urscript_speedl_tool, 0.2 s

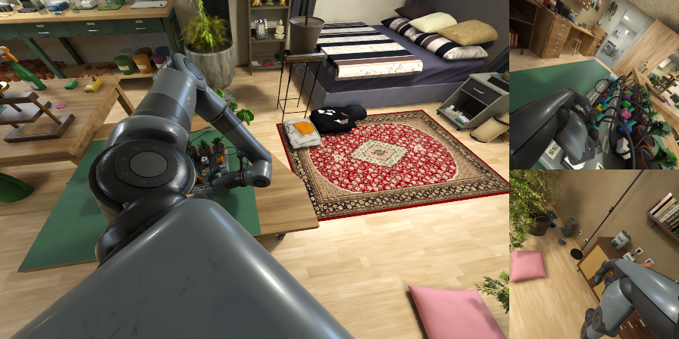R 480 324 -54, -1 100 -1, 58 0 -82, 28, tips 17 16 108, 27 77 109, 6 44 75, -13 40 67. L -173 558 379, -61 39 69, 67 -21 71, 0, tips 18 -34 107, 25 -57 108, 6 -45 64, -14 -43 56. Base. Head 43 54. Camera 622, 0 81 58, 100 0 0

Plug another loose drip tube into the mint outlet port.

speedl(in_tool([0.000, 0.000, 0.000, 0.00, 0.00, 0.00]), a=5) # right
rq_move(181) # right
set_thumb([0.000, 0.000, 0.000]) # right
set_index([0.000, 0.000, 0.000]) # right
set_middle([0.000, 0.000, 0.000]) # right
set_ring([0.000, 0.000, 0.000]) # right
speedl(in_tool([0.007, 0.002, -0.002, 0.00, 0.00, 0.00]), a=5) # left
rq_move(255) # left
set_thumb([0.000, 0.000, 0.000]) # left
set_index([0.000, 0.000, 0.000]) # left
set_middle([0.000, 0.000, 0.000]) # left
set_ring([0.000, 0.000, 0.000]) # left
set_base([0.000, 0.000, 0.00])
set_head([0.00, 0.00])
